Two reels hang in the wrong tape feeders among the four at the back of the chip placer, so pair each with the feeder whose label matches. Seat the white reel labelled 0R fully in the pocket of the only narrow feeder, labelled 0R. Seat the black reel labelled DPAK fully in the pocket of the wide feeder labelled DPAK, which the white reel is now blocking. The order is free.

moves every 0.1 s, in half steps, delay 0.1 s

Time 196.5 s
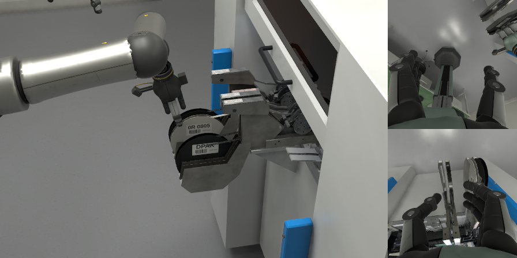C537 R484767624524596512480493598044t500468645i523530646m500530646r477530647e469670546 L416692654500600500583500444126t500576645i523426647m500426647r477426647e342623628

done
